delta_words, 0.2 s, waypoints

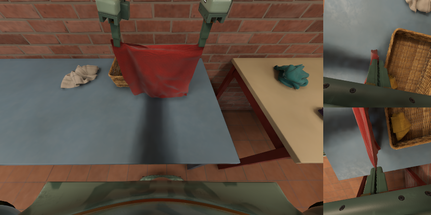R 143 188 407, -1 100 -1, -2 1 100, 2. L -157 187 405, -20 98 0, 0 1 100, 2. Base. Head 0 56. Camera 497, 0 83 56, 100 0 0

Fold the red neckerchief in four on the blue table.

R right 3 down 16 near 30 tipaway 0 close 2 L left 2 down 14 near 29 tipaway 0 close 1 B500500500
